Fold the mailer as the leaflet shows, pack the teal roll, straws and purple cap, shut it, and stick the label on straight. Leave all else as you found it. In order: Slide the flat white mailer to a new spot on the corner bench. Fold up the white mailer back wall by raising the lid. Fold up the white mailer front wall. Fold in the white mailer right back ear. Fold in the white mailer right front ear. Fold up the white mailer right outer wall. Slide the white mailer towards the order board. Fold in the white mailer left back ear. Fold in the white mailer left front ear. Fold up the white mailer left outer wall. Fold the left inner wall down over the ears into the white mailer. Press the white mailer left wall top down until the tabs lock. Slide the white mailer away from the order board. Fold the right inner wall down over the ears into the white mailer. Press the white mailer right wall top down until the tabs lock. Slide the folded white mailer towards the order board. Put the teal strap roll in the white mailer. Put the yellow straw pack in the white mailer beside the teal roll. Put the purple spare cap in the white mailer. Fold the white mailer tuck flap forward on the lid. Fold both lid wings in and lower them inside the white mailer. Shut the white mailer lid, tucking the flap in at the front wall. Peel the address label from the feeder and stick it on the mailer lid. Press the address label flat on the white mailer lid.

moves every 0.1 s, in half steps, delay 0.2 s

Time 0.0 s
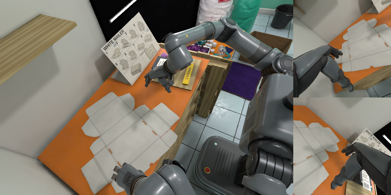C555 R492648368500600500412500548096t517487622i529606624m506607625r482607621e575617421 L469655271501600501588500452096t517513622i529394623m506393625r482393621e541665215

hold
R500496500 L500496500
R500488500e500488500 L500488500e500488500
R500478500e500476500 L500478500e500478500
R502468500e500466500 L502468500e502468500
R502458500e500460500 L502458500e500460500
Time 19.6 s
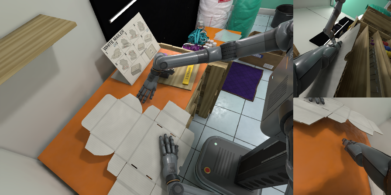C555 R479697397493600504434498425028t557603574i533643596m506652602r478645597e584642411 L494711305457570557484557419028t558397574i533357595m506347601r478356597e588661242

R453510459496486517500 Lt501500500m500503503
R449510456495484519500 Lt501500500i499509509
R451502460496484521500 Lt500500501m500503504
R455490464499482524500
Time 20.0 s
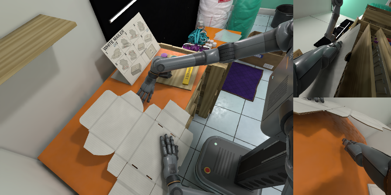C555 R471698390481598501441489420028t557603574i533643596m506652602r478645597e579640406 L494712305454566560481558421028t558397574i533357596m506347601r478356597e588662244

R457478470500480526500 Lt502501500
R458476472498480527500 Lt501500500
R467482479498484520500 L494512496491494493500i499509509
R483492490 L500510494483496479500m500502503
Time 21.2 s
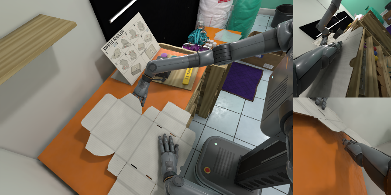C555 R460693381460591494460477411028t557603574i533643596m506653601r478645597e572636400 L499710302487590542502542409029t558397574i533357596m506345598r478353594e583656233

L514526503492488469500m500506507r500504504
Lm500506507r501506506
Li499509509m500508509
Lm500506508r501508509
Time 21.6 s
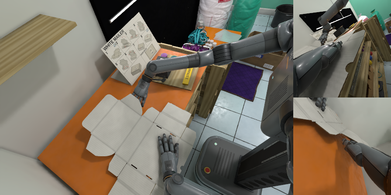C555 R460693381460591495460477411028t557603574i533642597m506653601r478645597e572636400 L502711303500591542514542410030t558397574i533358597m506344597r478351591e583656233

Lm500506508r501509511
R495496493500494506500 Lm500508509r501509511
R495486483502484516500 Li499508508m500509510r501510512
R496478474503476523500i500501499 Lm500509510r501509511
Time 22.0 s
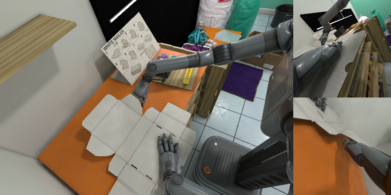C555 R459692381458591494462477411028t557603574i533642597m506653601r478645597e572636400 L502711303500590543514543411029t558397574i533358598m506345599r478352592e583656233

R498476468504472524500i500501498m500499500 Li499507508m500509509r501507508
R497474467506470526500 L500522496m500509509r501508509
R496472465505470524500 Li499507508
R497470462507470521500i500503497m500501500 Li499507507r501508509
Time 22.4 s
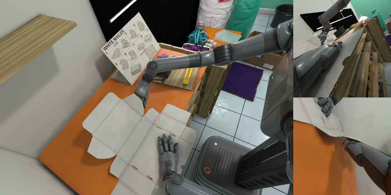C555 R459687375444582488484475405027t557603574i533641598m506652602r478645597e573637400 L502711303500590543514542411028t558397574i533358598m506347601r478355596e583656233

R500468459509468516500 Li499505506
R512472450512468508500
R527478439514470498500 Li499506507
R542490439515478489500 Lm500508509
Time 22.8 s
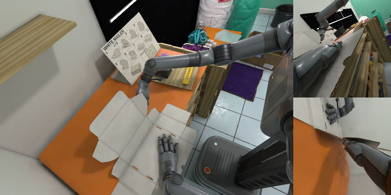C555 R460680366438576479509481402028t557603574i533642597m506653601r478645597e571635399 L502711303500590543514542410028t558397574i533358598m506347601r478355596e583656233

R553504446512486482500 Li499507507
R555518456508494482500i500502497 Li499506506
R548526465507498484500i500502497e521514519 Li499506505r501508508
R544534469505498487500e519508525 Li499505504r501508508
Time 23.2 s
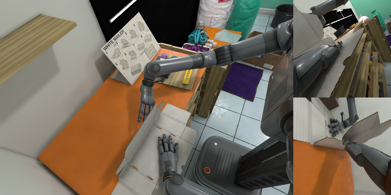C555 R471679354449583480519488403028t557603574i533642597m506653602r478645597e574639400 L502710303500590543514542411028t558397574i533359599m506347602r478355597e583656233

R541536472502498488500e519512516 Li499505504r501508508
R515520494500502496500i500501499 Li499505503
R470490532496506506500 Li499504503m500507507
R441476561493512509500i500501500 Li499504502
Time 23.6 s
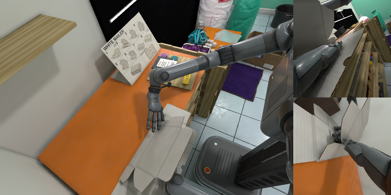C555 R479685349455587482518488402029t557603574i533644595m506653602r478645597e578641403 L502710303500590543514542411028t558397574i533358598m506347602r478356597e583656233

R438482575493520505500 Li499504502
R453498575495526498500i500499501 Lr501509509
R475510571494530490500 Li500502501
R497518562494532485500 Li500500501r501510510
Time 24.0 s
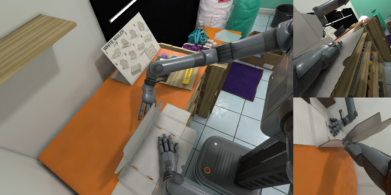C555 R468681364450585484505484401029t557603574i533644595m506653602r478645597e575637404 L502711303499591542514542410028t558397574i533359596m506346601r478355596e583656233

R515520552495530483500 Li499503505m500509509
R528518547496530480500i500500501 Li500501501
R535518542495530478500 Li499503503r501511511
R538518540495528478500i500499501 Li499503503
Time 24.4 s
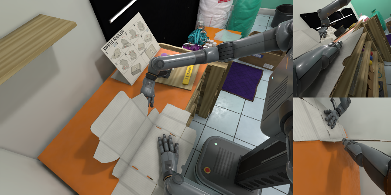C555 R472685377460591492476481405029t557603574i533644596m506653602r478645597e581640409 L502711303499591542514542410029t558397574i533358595m506346600r478355595e583656233

R538518539495528478500i500500499 Li500502503m500510510
R541516537493530479500i500500499 Lr501511512
R550514531492530480500i500500499 Li499502504
R562510524492528482500i500500501 Li499503504m500510510r501512512
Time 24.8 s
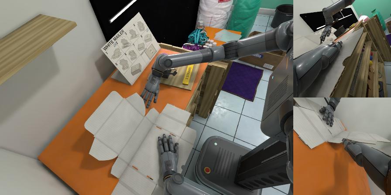C555 R481688384471596495456482412028t557603574i533643596m506653602r478645597e591644415 L502711303499591542514542410028t558397574i533358596m506347600r478355596e583656233

R575504515489528483500 Li499504505
R585502506487530484500 Lm500510511
R590500502487530484500i500500499
R582500484487522488500i500501498 L503500492
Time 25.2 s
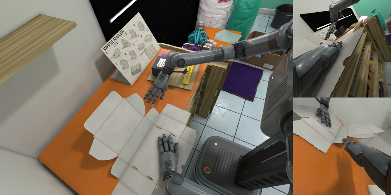C555 R498689388482598492436482426028t557603574i533643596m506653602r478645597e608650419 L502711303499591542514542410028t558397574i533358597m506347601r478355597e583656233

R565502454490510496500 L504460488484500492500
R554502432493502503500i500501498 L488434487481508495500m500509508
R553500424494500507500 L463432494477518501500i500498497m500501501r500502501
R555502423494500507500 L444440501476524504500i500496496m500494494r499493494
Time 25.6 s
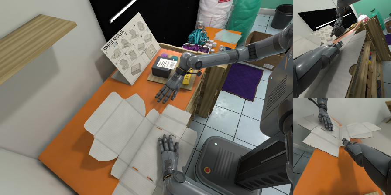C555 R513689379484598486428479434027t557603574i533641598m506653602r478645597e624655418 L502703301502593536513536408022t558397574i533361601m506356611r479366607e582653229

R554502426494500507500 L437446504474526504500m500492492r499491492
R554502426493498505500 L435450505476528505500m500493493r499493493
R554502426493498505500 L435450505477528507500
R556502425492500508500 L437450504476528505500i500500499r500498498
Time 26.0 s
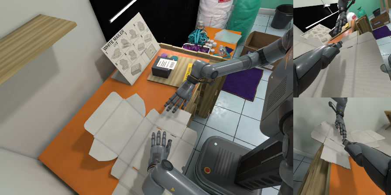C555 R525689363479596482429472435027t557603574i533641599m506653602r478645597e636659411 L489691301503598518493518402028t558397574i533357597m506348603r478357599e560649227

R556502425492500508500 L437450504476526505500m500499498
R543502441 L451462503483520505500i500500499m500498498
R519500473499500503500 L477482501491510504500m500500499r500499498
R504500494 Lm500501501
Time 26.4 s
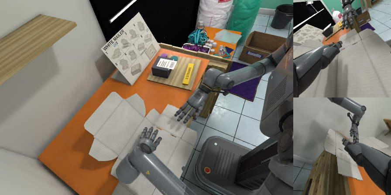C555 R536689348475594478430466437027t557603574i533641599m506653602r478645597e647661403 L476681301501600502474502404029t558397574i533357596m506346601r478355597e540642232

hold
Lr500499498
hold
hold
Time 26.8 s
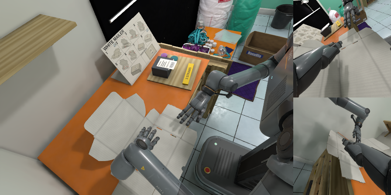C555 R536689347474594478430466437027t557603574i533641599m506653602r478645597e648661402 L475681301500600501473501404028t558397574i533357596m506347601r478358600e539641232

R501502502
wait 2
Lr500497497
hold
Li500500501r500499499
Lt511508504i499504506m500502502r500502502
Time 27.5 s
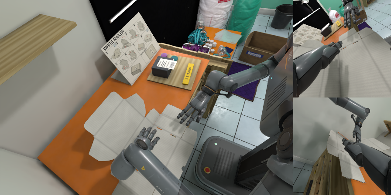C555 R536689347474594478430466437027t557603574i533641599m506653602r478645597e648661402 L475681301500600501473501404028t558397574i533357596m506347602r478357599e539641232

Lt523532520i498515515m500510509r501505505
Lt513562538i497524520m500523517r502517514
Lt479584544i497530520m500532517r502522515
Lt445581530i498521512m500532513r502523514
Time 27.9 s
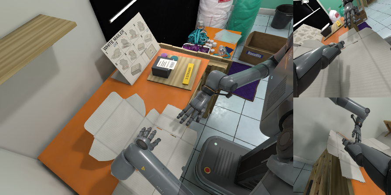C555 R536689347474594478430466437027t557603574i533641599m506653602r478645597e648661402 L475681301500600501473501404038t576415586i532367607m506354608r479360602e539641232

Lt450554511i499513506m500521506r501515508
Lt466527499m500511502r501513505
Lt485513497
Lt493506498
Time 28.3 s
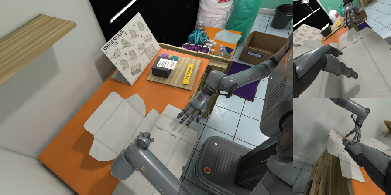C555 R536689347474594478430466437027t557603574i533641599m506653602r478645597e648661402 L475681301500600501473501404095t528504625i529396624m506390624r481386619e539641232

Lt497503499
R503502490498500501500 L500502500
R511510454496498502500 L499518498
R519516421493498505500 L498532494
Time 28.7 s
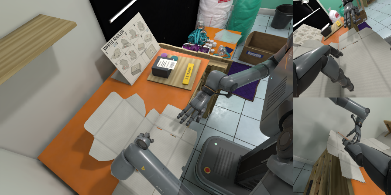C555 R536689347474594478430466437027t557603574i533641599m506653602r478645597e648661402 L475681301500600501473501404096t517512622i529398625m506392624r482393621e539642232

R523518404492498508500 L499538492
R527520402494498507500e525512429 L500536494
R527520402494496507500e525508429 L499530498
R526520405492496508500 L499522498
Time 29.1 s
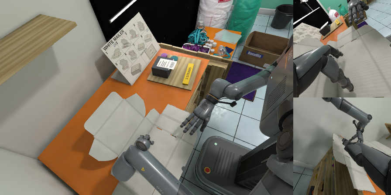C555 R540693330471592473433460438027t557603574i533641599m506653602r478645597e652664389 L475688300500600501473501404096t517513622i529398625m506392624r482393621e540643233

R524520406492498508500 L500516500
R521522405492498508500 L500512500
R518530406492498508500 L500510500
R508544414490496508500 L500510500
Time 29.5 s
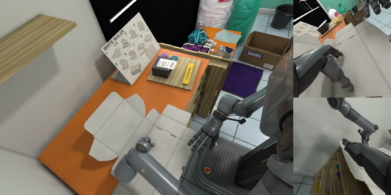C555 R545697309467589468436454439027t557603574i533641599m506653602r478645597e656665375 L475692300500600501473501404096t517513622i529398625m506392624r482393621e541644233

R494562429490496508500 L500510500
R479576444490496508500 L499510503
R471582451490496508500 L499512503
R462578461490496508500 L498516501m500500501
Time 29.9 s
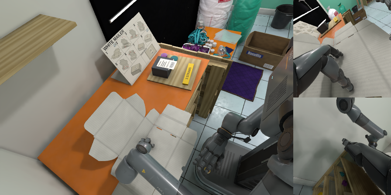C555 R545708291463584462441446440027t557603574i533641599m506653602r478645597e650667369 L475694300500600501473501404096t517513622i529398625m506393624r482393621e541644234

R436548487 Li500495498
R419510509497500503500
R437474511500504500500 Li501494498m500500502
R469452504501506497500 Lt500501500i501493498
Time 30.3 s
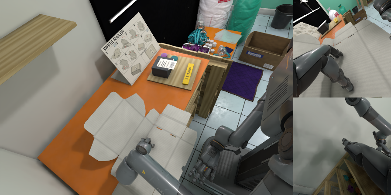C555 R535720285459580457445440442027t557603574i533641599m506653602r478645597e632669371 L475694300500600503473503404096t517512622i529398625m506393624r482393621e541645234

R488440503504504494500r500500499 L501514497496498500500i500496499
R489436509508502493500 Li500499500
R481436517510502492500r500501498e515496468 Li500501500
R471440523510502492500e500498474
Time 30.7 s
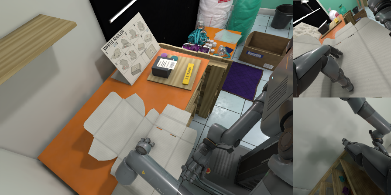C555 R529711286460582459442443442027t557603574i533641599m506653602r478642600e635669365 L475694300500600504473503404096t517513622i529393623m506393625r482393621e541645234

R460448529509502490500
R453456532509500490500r499505493e457504511
R446466537509502490500r499506492e442504526
R445480540510502487500r499506491e433502536
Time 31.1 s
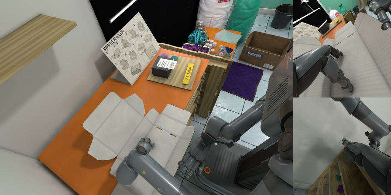C555 R524699291466587466438451438027t557603574i533641599m506653602r479639603e632669363 L475694300499600503473503404096t516513622i529397625m506392625r482393621e541645234

R448494537509502490500r499506490e435498542
R464498532508502492500r499506490e447496550
R511480532504498494500r499505491e485498563 Lt502499501
R554458536502496495500r500503493e516498580 Lm500502501
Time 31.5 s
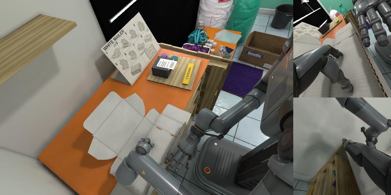C555 R514696298472592472435461435027t557603574i533641599m506653602r478642599e618669372 L475694300500600504473503404096t516513622i529398625m506392625r482393621e541645234

R570448549502494495500r500502495e523492592
R561450564506494493500r500501499e522488586
R542462580507496491500r500499504e520484576
R522474590507500491500r500498506e517480573 Lt501500500
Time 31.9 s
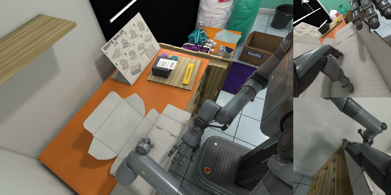C555 R525687307476593474437464431027t557603574i533641599m506653602r478646590e622667390 L475694300500600503473503404096t517513622i529398625m506392625r482393621e541645234

R502488599506502493500e512476571
R486500603504502494500r500498504e508474566
R480504603504502494500r500499502
R477504602505504496500 L502514499t501499500m500502500
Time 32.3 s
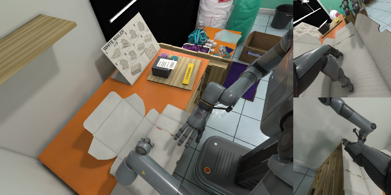C555 R529683326480596478435470430027t557603574i533641599m506653602r478645596e626662404 L475694300500600504473503404096t517513622i529398625m506393625r482393621e541645234

R477506602505504496500
R477508602505504496500
R477506602505504496500 Lm500502501
R476506601504504494500 Lt501500500i501495498m500502502
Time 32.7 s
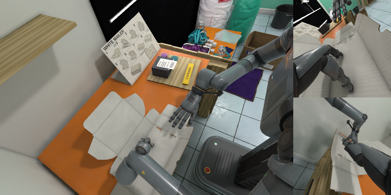C555 R525684349483597481433474430027t557603574i533641599m506653602r478644597e627655417 L475694301500600503473503404096t517513621i529398625m506393624r482393621e541645234

R471510598506504493500 Lt500502499i501494498
R462514596506504493500 Lt500503499
R453518591508506492500 Lt500505498i500497499
R450518579508506492500 Lt500501500
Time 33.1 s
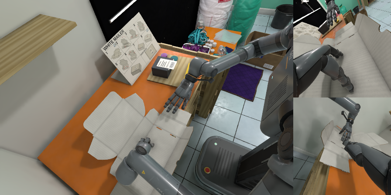C555 R520685370486598485430480431027t557603574i533641599m506653602r478644597e625648425 L475694301500600504473503404096t517514621i529395624m506393624r482393621e541645234

R469512545507504495500i500502497 Lt500498501
Lt500496502
Li500501500
R499500498500500500500
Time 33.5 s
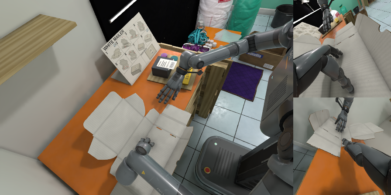C555 R512688384490599490427486433027t557603574i533641599m506653602r478644597e620645427 L475694300500600504473504404096t517515621i529393623m506393624r482393621e542645234

Lt500497501
R490508502
R460532508505504496500
R433552506508506492500
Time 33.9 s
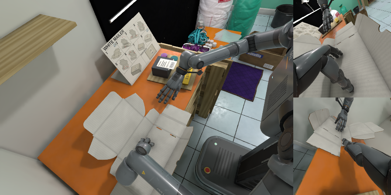C555 R512688384490599490427486433027t557603574i533641599m506653602r478644597e619645427 L475694300500600504473503404096t517514621i529394623m506393624r482393621e541645234

R424556484506506493500
R436546461 Lt499498501m500502502
R473524446501502502500
R506502441497502503500
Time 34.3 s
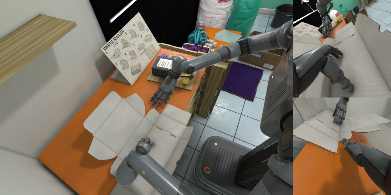C555 R500698382494600494424491435027t557603574i533641599m506653602r478644597e605648420 L475694300500600504473503404096t517513622i529394623m506393624r482393621e541645234

R529486445
R536476451499500503500i500502497 Lm500503501
R533474448499498503500i500502496
R526478442497498503500i500503496
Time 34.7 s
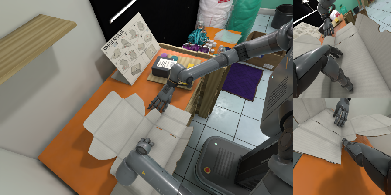C555 R502698371492599493424490436027t557603574i533641599m506653602r478644597e608651417 L475694300500600504473503404096t517512622i529394623m506393625r482393621e541645234

R520482438494500507500i500503495
R513486436492500508500i501504494
R494492433495498504500i501504493
R473498433497496503500i500503495m500501498 Lt500499500
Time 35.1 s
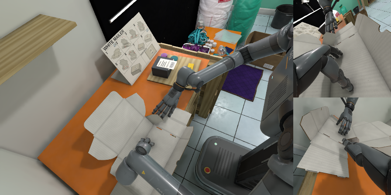C555 R507693358488599490424485437027t557603574i533640600m506653602r478644597e612655414 L475694300500600504473504404096t517513622i529394623m506393625r482393621e541645234

R462508440498494501500i500500499m500501498
R463518446500490500500
R469526452500486500500i500500499
R482524466500488500500i500500499m500500501
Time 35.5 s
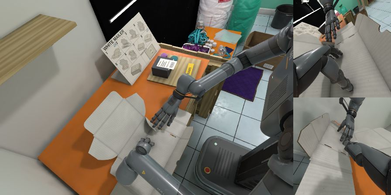C555 R502693344487598487426482435027t557603574i533640600m506653601r478644597e603656407 L475694300500600504473504404096t517513622i529394623m506393625r482393621e541645234

R505498511500502500500i500504495e511506500
R527474554500514500500m500499501 Lt501498501m500503501
R546476576500512500500m500500499
R558490578m500500499 Lt501498501
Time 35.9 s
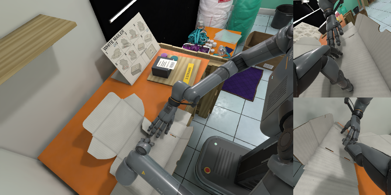C555 R501695342487598487429482432026t557603574i533639602m506654601r478644597e604657407 L475694300500600504473504404096t517513622i529394623m506392625r482393621e541645234

R563500576498494501500m500499500 Lt501497501m500503501
R570506566496486502500m500500501
R585514543496482502500
R595516520494482502500 Lm500503501
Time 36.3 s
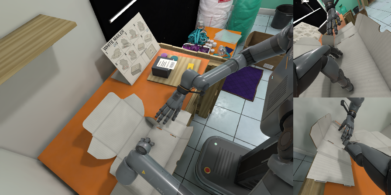C555 R514692358486598487428480433026t557603574i533640600m506653601r478644597e620653418 L475694301500600504473503404096t517512622i529394623m506393624r482393621e541645234

R599518498494482502500m500500499
R598518481496484502500m500501498
R594520466498488501500
R588522455m500501498
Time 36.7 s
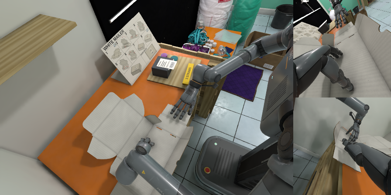C555 R534696361485597482438476425026t557603574i533640600m506653602r478644597e638648424 L475694300500600503473503404096t517512622i529394623m506393624r482393621e541645234

R580522448e567508468
R565524443e557516459
R527522439e520530455
R486518445e484540457
